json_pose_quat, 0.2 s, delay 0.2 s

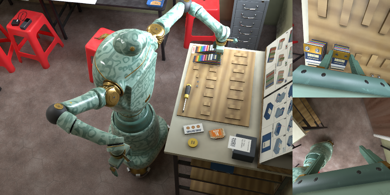R 317 -474 228, 0 0 -100, 0 -100 0, 110. L 398 497 71, 0 -1 -100, 29 -96 0, 51. Base. Camera 871 -901 1701, -36 45 -82, 85 51 -9
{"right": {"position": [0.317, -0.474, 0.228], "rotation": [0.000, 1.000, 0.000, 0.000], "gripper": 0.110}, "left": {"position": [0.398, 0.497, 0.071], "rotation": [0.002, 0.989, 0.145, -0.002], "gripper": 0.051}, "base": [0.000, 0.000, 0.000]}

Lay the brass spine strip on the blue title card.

{"left": {"position": [0.398, 0.497, 0.070], "gripper": 0.062}}
